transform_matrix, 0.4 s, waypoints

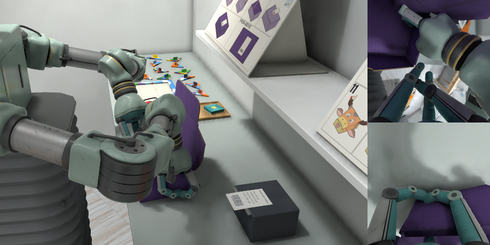R 490 -126 763, 13 -4 -99, -76 64 -12, 9, tips 0 -13 130, -2 -3 129, -17 13 132. L 407 -114 894, 24 -64 -73, 82 -26 51, 29, tips 0 -33 130, 13 -12 156, -15 -8 155. Base. Camera 381 -949 1386, 13 89 -44, 99 -14 1
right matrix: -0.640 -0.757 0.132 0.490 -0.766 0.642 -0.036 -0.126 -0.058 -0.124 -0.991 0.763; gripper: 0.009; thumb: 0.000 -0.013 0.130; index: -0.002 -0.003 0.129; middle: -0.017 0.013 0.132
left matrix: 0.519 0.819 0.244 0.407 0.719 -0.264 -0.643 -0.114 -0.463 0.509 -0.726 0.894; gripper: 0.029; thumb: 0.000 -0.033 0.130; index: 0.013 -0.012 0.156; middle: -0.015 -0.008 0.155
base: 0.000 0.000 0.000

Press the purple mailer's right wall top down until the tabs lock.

right matrix: -0.709 -0.694 0.128 0.491 -0.703 0.709 -0.055 -0.128 -0.052 -0.129 -0.990 0.763; gripper: 0.006; thumb: 0.000 -0.016 0.131; index: -0.003 0.002 0.129; middle: -0.014 0.008 0.130
left gripper: 0.030; middle: -0.015 -0.009 0.155
